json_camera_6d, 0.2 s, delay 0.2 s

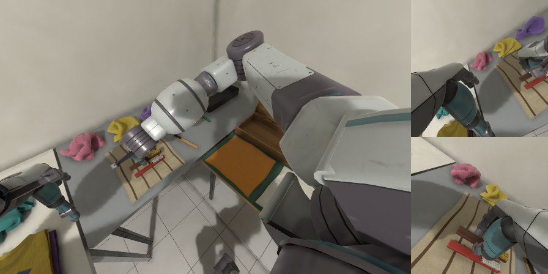R -303 108 647, -1 66 75, -70 -54 47, 17, tips 21 38 153, 30 75 154, 6 75 155. L -394 166 389, 0 66 75, 70 53 -47, 119, tips 22 14 152, 30 -130 154, 6 -130 154. Base. Head -45 48. Camera 1407, 0 -67 -74
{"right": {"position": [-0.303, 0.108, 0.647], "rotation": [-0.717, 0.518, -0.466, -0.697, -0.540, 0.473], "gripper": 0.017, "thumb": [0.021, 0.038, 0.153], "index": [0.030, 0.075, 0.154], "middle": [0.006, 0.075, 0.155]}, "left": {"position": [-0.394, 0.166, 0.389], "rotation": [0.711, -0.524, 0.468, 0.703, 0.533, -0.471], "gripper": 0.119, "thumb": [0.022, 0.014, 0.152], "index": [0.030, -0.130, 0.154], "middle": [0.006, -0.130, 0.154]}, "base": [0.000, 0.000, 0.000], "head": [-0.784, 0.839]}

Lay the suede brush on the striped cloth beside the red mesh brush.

{"right": {"position": [-0.303, 0.113, 0.651], "rotation": [-0.713, 0.521, -0.469, -0.701, -0.539, 0.467], "gripper": 0.003, "thumb": [0.021, 0.048, 0.151], "index": [0.030, 0.070, 0.153], "middle": [0.006, 0.071, 0.153]}, "left": {"position": [-0.394, 0.167, 0.389], "rotation": [0.711, -0.525, 0.468, 0.703, 0.533, -0.471], "gripper": 0.119, "thumb": [0.022, 0.014, 0.152], "index": [0.030, -0.130, 0.154], "middle": [0.006, -0.130, 0.154]}, "base": [0.000, 0.000, 0.000], "head": [-0.783, 0.839]}
